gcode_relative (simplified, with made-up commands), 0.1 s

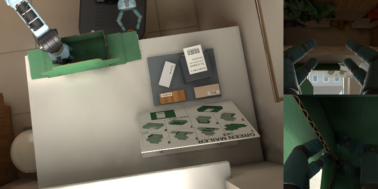R 449 -140 819, 7 1 -100, -22 97 -1, 0, tips 18 -2 130, 19 13 128, -19 8 129, -19 -6 128. L 277 144 766, 88 19 -43, -21 98 0, 46, tips 19 31 131, 19 -31 131, -19 -31 131, -19 31 131. Base. Camera 752 208 2134, -12 0 -99, -3 100 0

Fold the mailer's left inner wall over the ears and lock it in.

G4 P0
